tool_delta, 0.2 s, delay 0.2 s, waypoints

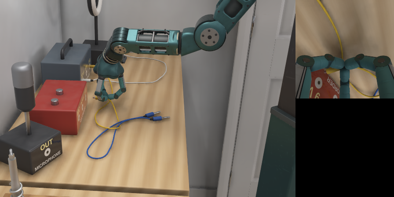R -120 621 1250, -7 100 0, 54 4 -84, 4, tips 0 -10 137, 7 4 136, -10 6 137. Base. Camera 649, 1 44 90, 100 -3 0

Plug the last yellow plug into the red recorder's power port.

R496502500500500500496t500504497i497498497m506497496 B500500500
